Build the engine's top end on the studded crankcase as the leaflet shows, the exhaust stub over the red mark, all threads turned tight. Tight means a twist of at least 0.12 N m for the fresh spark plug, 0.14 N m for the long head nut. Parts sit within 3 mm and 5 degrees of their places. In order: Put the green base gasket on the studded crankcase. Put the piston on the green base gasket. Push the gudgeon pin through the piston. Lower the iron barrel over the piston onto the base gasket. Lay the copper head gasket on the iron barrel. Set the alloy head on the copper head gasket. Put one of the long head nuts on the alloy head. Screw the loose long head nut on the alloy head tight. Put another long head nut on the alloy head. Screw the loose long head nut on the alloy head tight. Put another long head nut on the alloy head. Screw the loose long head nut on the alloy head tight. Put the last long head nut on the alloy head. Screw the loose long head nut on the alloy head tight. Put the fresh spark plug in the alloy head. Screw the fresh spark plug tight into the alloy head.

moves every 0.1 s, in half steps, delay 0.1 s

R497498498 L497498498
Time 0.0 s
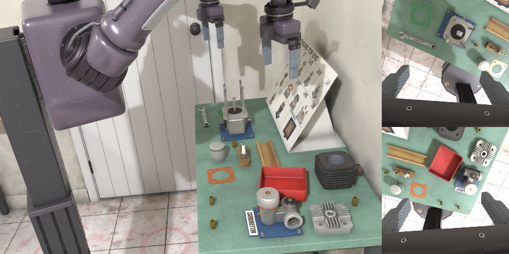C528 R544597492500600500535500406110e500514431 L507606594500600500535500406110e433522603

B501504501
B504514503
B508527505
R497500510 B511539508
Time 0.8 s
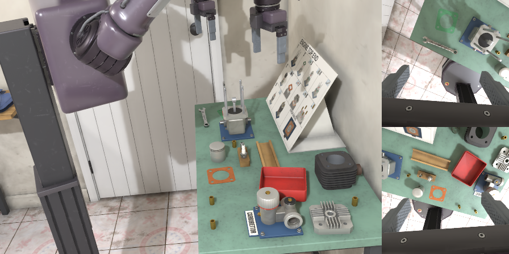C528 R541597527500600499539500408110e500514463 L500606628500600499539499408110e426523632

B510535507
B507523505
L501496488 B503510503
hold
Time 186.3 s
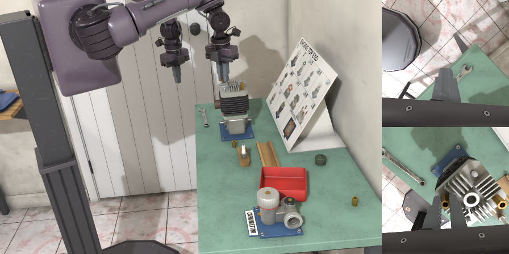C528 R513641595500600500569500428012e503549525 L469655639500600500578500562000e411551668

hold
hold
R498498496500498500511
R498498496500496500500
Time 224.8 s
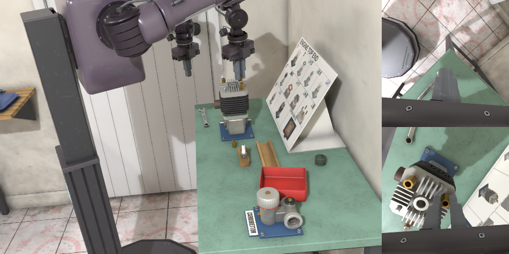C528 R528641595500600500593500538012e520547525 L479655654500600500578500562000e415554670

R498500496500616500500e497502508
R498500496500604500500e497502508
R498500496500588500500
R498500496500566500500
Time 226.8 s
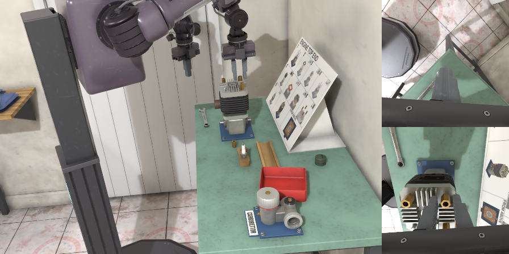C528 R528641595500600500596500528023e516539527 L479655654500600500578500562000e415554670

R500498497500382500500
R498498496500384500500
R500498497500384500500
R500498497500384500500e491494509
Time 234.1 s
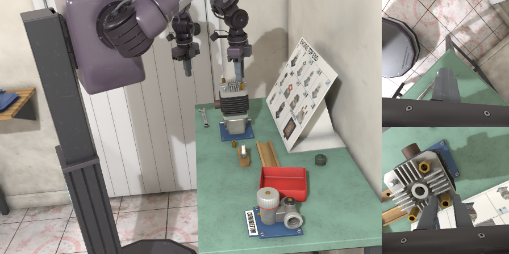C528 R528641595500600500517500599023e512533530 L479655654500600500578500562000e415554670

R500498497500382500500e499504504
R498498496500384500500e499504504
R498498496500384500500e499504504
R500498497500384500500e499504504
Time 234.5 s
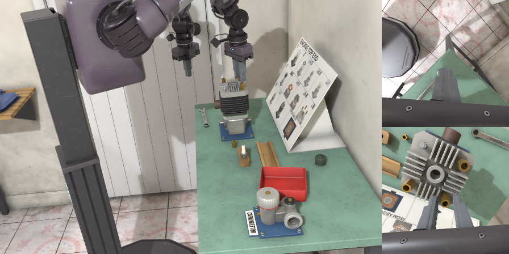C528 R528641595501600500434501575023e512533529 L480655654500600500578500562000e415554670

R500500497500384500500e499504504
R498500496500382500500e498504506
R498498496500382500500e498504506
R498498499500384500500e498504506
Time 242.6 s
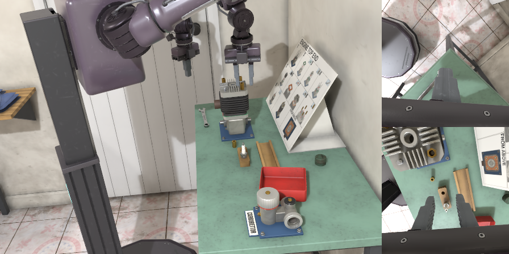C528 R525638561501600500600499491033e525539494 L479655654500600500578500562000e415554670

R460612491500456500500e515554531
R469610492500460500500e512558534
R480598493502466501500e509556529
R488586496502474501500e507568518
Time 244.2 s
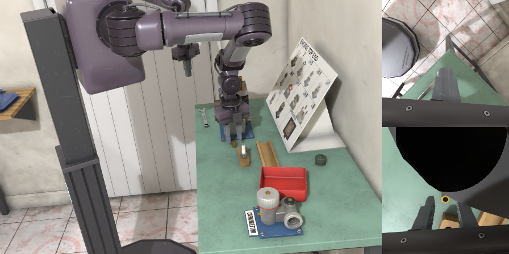C528 R516685559500600500594500534033e527569502 L479655654500600500578500562000e415554670

R497504498
hold
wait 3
R500500500
hold
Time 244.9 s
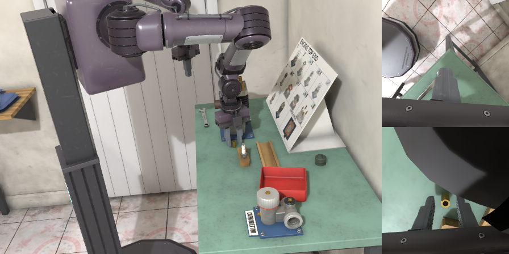C528 R516686559500600500594500534033e527570502 L479655654500600500578500562000e415554670

hold
hold
R500498497500500500468
hold
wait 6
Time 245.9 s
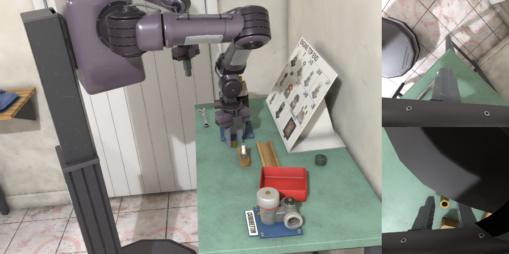C528 R516686559500600500594500534032e527570502 L479655654500600500578500562000e415554670

hold
hold
hold
hold
R498486499
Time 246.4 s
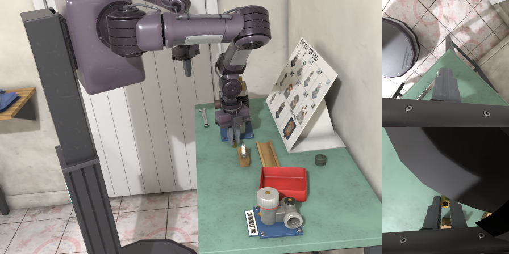C528 R516686559500600500594500534012e527570502 L479655654500600500578500562000e415554670

R498460499
R498432499
R500408497
R498408499500490500500e501442486
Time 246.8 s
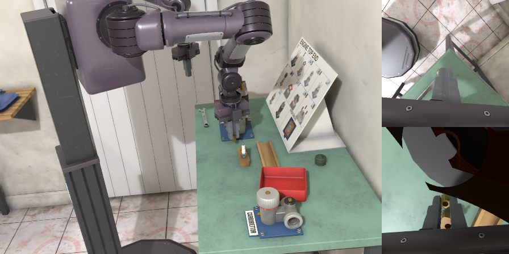C528 R516676559500600500594500534012e528562498 L480655654500600500578500562000e415554670

R497426500500472500500
R497442500500452500500
R499446502500432500500
R500448500500420500500
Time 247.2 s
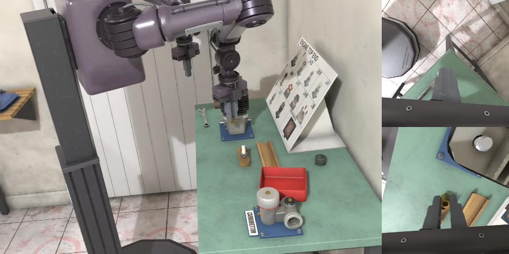C528 R516660560500600500581500558012e527551497 L479655654500600500578500562000e415554670

R499450502500414500500e491452506
R498452503500414500500e489448509
R498454503500414500500e487452508
R498456503500412500500
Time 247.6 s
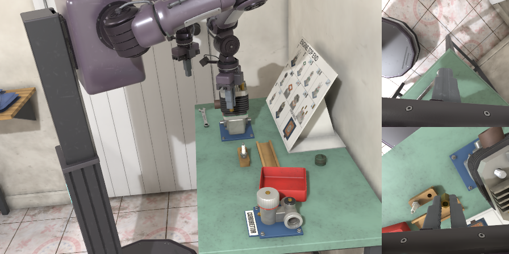C528 R516648561500600500521500598012e525540497 L479655654500600500578500562000e415554670

R498456503500412500500
R498458503500414500500
R498460503500414500500e482458507
R498460506500412500500
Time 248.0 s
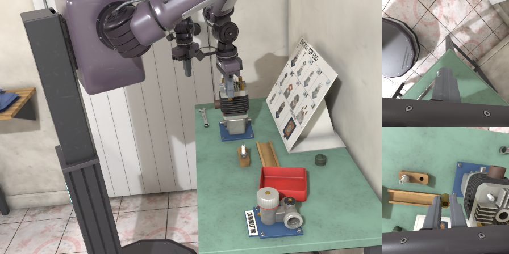C528 R516640562500600500464500593012e522531498 L479655654500600500578500562000e415554670

R497458508500412500500
R497460508500414500500
R497460508500414500500
R497462510500412500500e476462512
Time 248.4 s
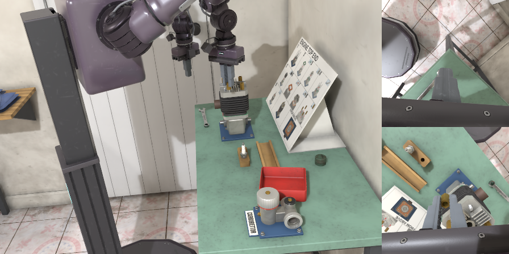C528 R515631564500600500414500551012e517523499 L479655654500600500578500562000e415554670

R498462513500412500500e474462516
R495462516500414500500e473466517
R495464521502414501500e473470520
R494472525500412500500
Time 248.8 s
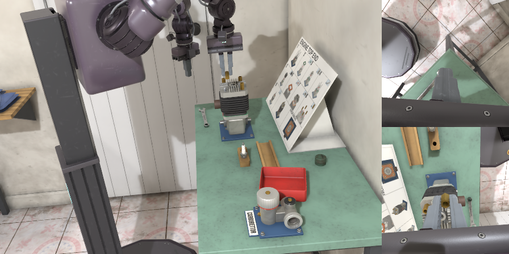C528 R515623568500600500401500487012e511515502 L479655654500600500578500562000e415554670

R495482531500412500500
R494498535500414500500
R494516532500414500500
R493532527500414500500
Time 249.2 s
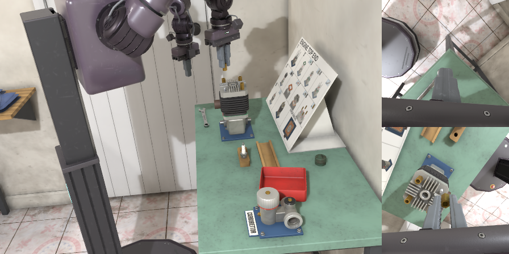C528 R514620576500600500430500428012e506512510 L479655654500600500578500562000e415554670

R496542519502416501500
R497544510502428501500e491510540
R499542502503444500500e492510534
R498536499501464498500e501514526
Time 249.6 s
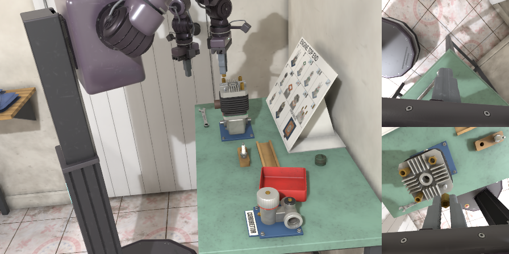C528 R513631580500600500486500401012e504513519 L479655654500600500578500562000e415554670

R497530498
R498522496500498500500
R498514496
R500506497
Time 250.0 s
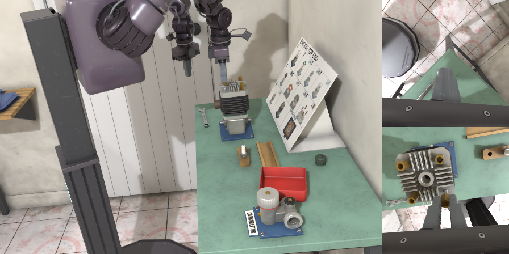C528 R513636580500600500493500400012e506516521 L479655654500600500578500562000e415554670

R500500497
hold
hold
R500500497
R501502496
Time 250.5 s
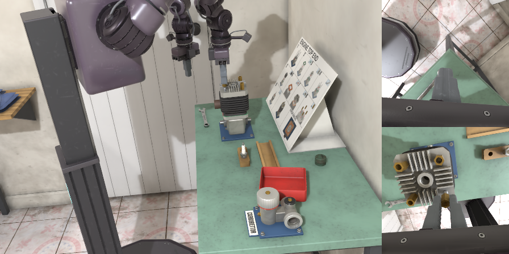C528 R513637580500600500492500400012e506516521 L479655654500600500578500562000e415554670

R498504496
R498506496
R498506496
R500506497e510514503
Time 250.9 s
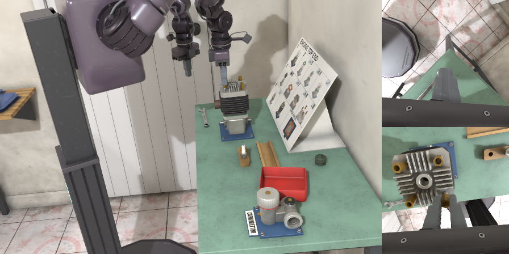C528 R513638580500600500493500400012e506517522 L479655654500600500578500562000e415554670

Re509512501
hold
hold
R497498498
hold
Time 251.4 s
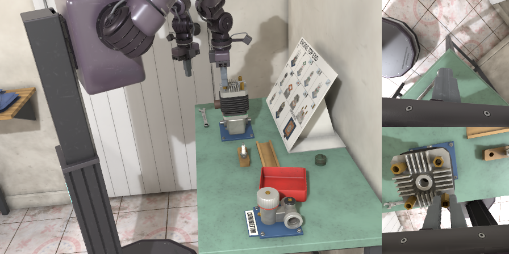C528 R513639580500600500492500400012e507518521 L479655654500600500578500562000e415554670

hold
R500502497500524500500e519520494
R500504497500554500500e535536486
R500506497500580500500
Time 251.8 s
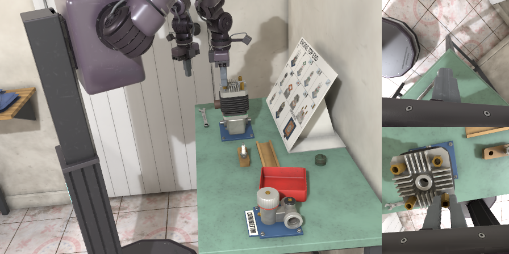C528 R513639580500600500479500402012e511522520 L479655654500600500578500562000e415554670

R498506496500598500500
R498504496500606500500
R497500498500608500500
R497500498500608500500
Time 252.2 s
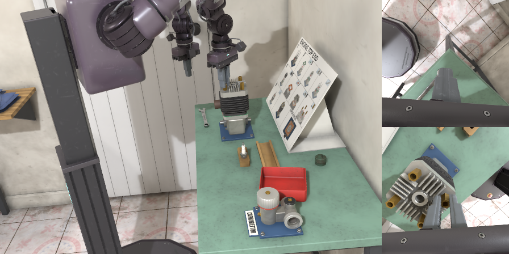C528 R513640580500600500419500442012e517529516 L480655654500600500578500562000e415554670

R497500498500610500500
R498500499500610500500e515530493
R498500499500608500500
R498500499500608500500
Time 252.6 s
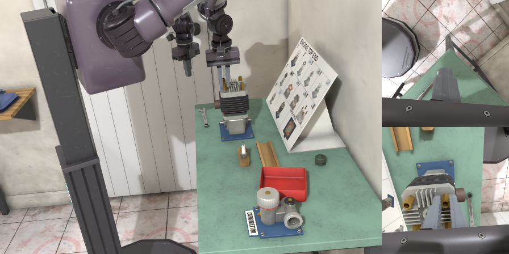C528 R513640580500600500402500521012e520536514 L479655654500600500578500562000e415554670

R500500497500610500500
R500500497500610500500e507518498
R500500497500608500500
R500500497500608500500
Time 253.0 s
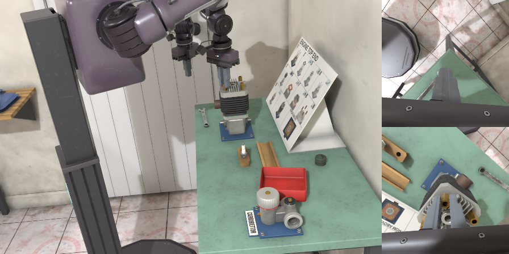C528 R513640580500600500450500587012e523541512 L479655654500600500578500562000e415554670

R500500497500608500500e507524500
R500500497500608500500e503514502
R500500497500610500500e501510506
R500500497500610500500e498500506
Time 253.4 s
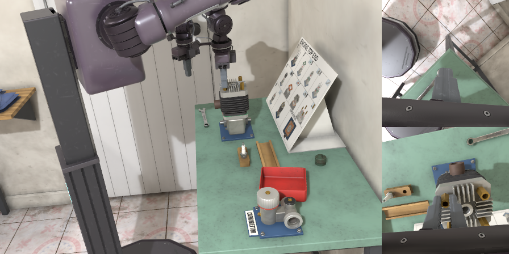C528 R513640580500600500530500595012e524544511 L479655654500600500578500562000e415554670

R500500497500608500500e498500506
R498500496500608500500e498500506
R498500496500610500500e499502504
R498500496500610500500e498498506
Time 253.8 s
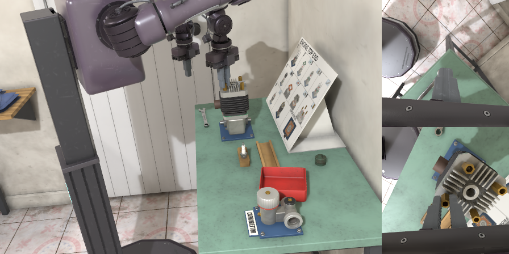C528 R513640580500600500591500542012e524544512 L479655654500600500578500562000e415554670

R498500496500606500500
R498500496500596500500e499502504
R498500496499584502500e497496508
R498500496500562500500
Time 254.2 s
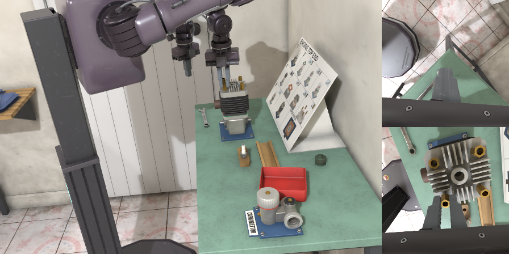C528 R513640580500600500595500468012e524544512 L480655654500600500578500562000e415554670

R498500496500540500500
R498500496502520501500
hold
R498500496500502500500
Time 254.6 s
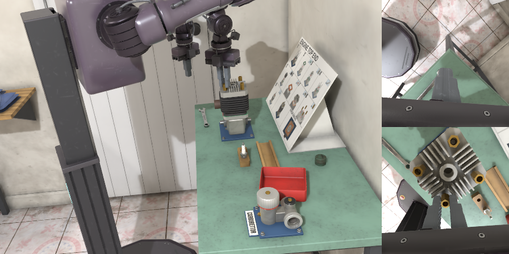C528 R513640580500600500583500444012e524545511 L479655654500600500578500562000e415554670

hold
hold
R498500496499498502511
R498500496499494502500
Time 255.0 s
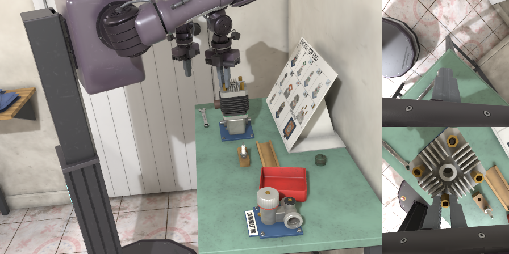C528 R513640580500600500583500444012e524545511 L479655654500600500578500562000e415554670

R498500496500490500500
R498500496500484500500
R500498497500466500500
R498498499500444500500e493482510
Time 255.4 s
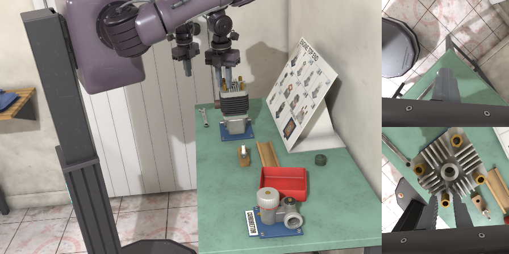C528 R513640580500600500588500453023e524544512 L479655654500600500578500562000e415554670

R498498499500416500500
R498498499500394500500
R500498497503384500500e487472511
R500498497502384501500
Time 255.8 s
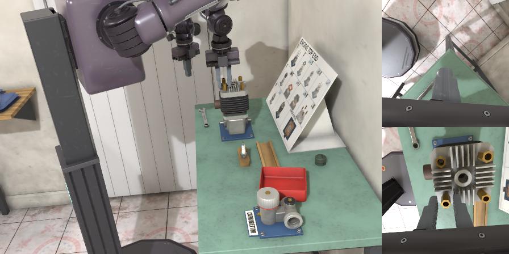C528 R513640580500600500598500519023e522538513 L479655654500600500578500562000e415554670

R500498497500384500500e483466513
R500500497501382498500
R500498497501382498500
R498498496500384500500e481470516
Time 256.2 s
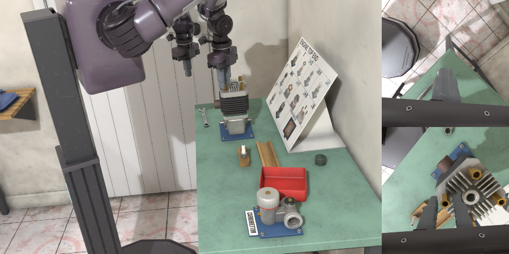C528 R513640580500600500536500593023e518532516 L479655654500600500578500562000e415554670

R498498496500384500500
R497498498500384500500
R500500497500384500500e473470520
R500500497502384501500e479480515
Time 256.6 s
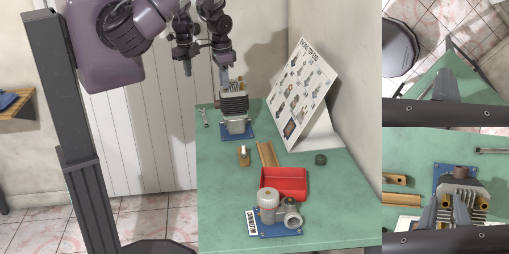C528 R513640580500600500461500592023e513524519 L479655654500600500578500562000e415554670

R500498497502382501500e491492509
R500498497500382500500e499500504
R500498497501384498500e503506502
R498500496500384500500e500504503
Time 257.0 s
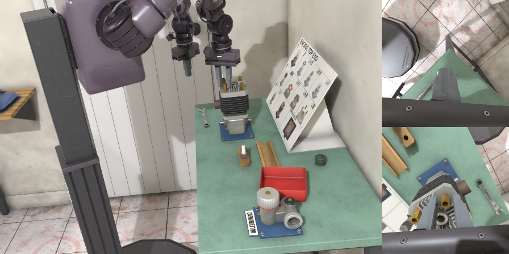C528 R513640580500600500404500527023e512523520 L479655654500600500578500562000e415554670

R498498496500384500500e496500505
R498498499500384500500e500502503
R498498499500382500500e503504502
R500500497500384500500e503504502
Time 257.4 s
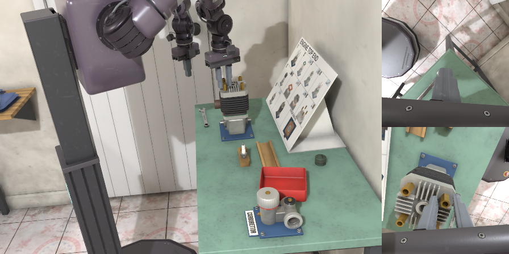C528 R513640580500600500418500442023e512523520 L479655654500600500578500562000e415554670

R500500497502396501500e504506501
R498498496500412500500
R498498496500434500500
R498498496500456500500
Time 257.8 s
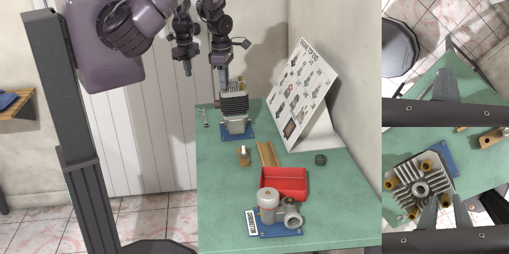C528 R513640580500600500478500402023e511522521 L480655654500600500578500562000e415554670

R498498499500478500500
hold
R500500497
R499500494500500500500
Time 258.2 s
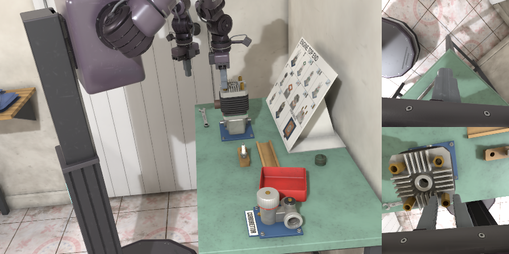C528 R513640580500600500493500400023e510521521 L479655654500600500578500562000e415554670

hold
R500498497500500500477
R498498499500502500500
R498498499500504500500
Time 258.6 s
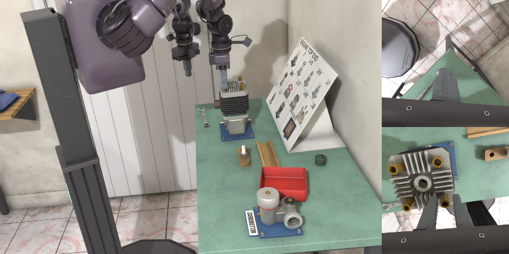C528 R513640580500600500493500400023e510521521 L479655654500600500578500562000e415554670

R498500496500508500500
R498500496502516501500
R500500497502536501500
R500500497500558500500
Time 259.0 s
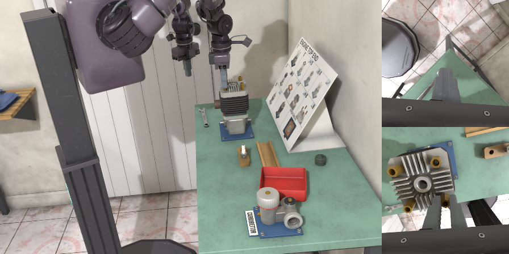C528 R513640580499600500482500402012e511522520 L479655654500600500578500562000e415554670

R500500497498584499500
R500500497500606500500
R500500497500614500500
R498500496500616500500
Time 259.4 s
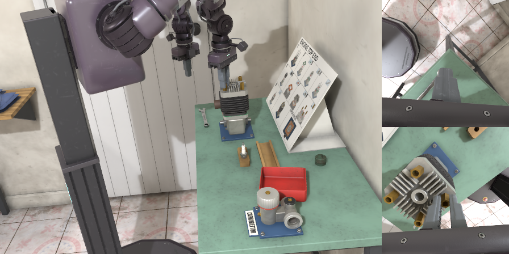C528 R513640580499600500424500435012e516529517 L479655654500600500578500562000e415554670

R498500496500618500500
R498500496500616500500
R498500496500616500500e514530495
R498500496500618500500
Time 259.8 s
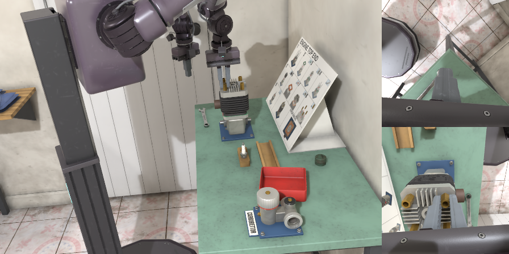C528 R513640580500600500402500518012e520536514 L480655654500600500578500562000e415554670

R498500496500618500500
R498500496500616500500
R498500496500616500500
R498500496500616500500e507528500
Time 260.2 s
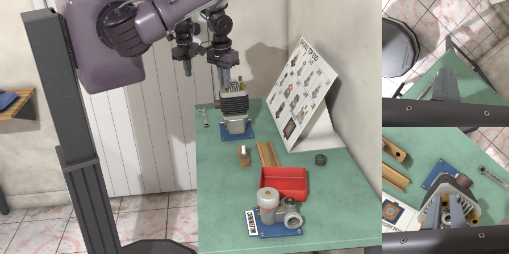C528 R513640580500600500452500588012e524543512 L479655654500600500578500562000e415554670

R498500496500618500500e500508507
R498500496499618502500e499504504
R497500498500616500500e499502504
R497500498500616500500e500502503
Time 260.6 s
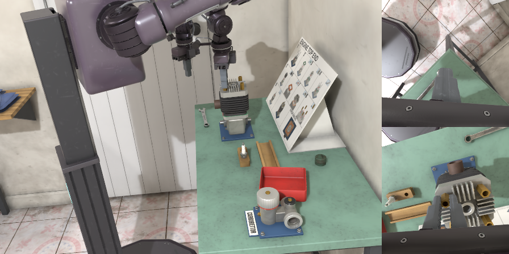C528 R513640580500600500539500592012e524544512 L479655654500600500578500562000e415554670

R497500498500616500500e499498504
R497500498500618500500e500504503
R497500498500618500500e499502504
R498500496502614501500e499504504
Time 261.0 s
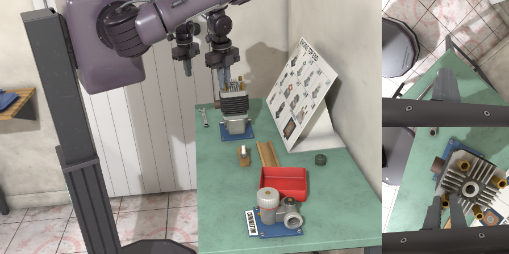C528 R513641580500600500596500528012e524544512 L480655654500600500578500562000e415554670

R500500497502604501500e499498502
R500500497500590500500e498498506
R500500497500566500500
R500500497500544500500
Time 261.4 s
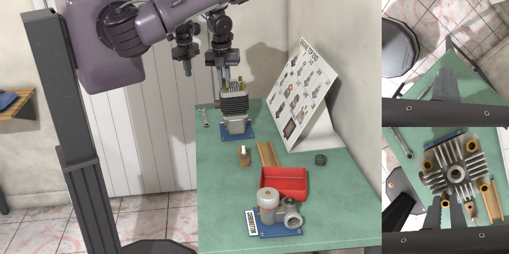C528 R513641580500600500590500457012e524544512 L479655654500600500578500562000e415554670

R500500497500522500500
hold
hold
R500500497500498500511
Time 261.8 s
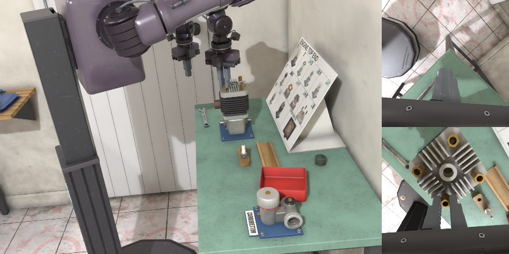C528 R513641580500600500583500444012e524545512 L479655654500600500578500562000e415554670

R500500497500496500500
R500500497500492500500
R497498498500484500500
R497498498500466500500
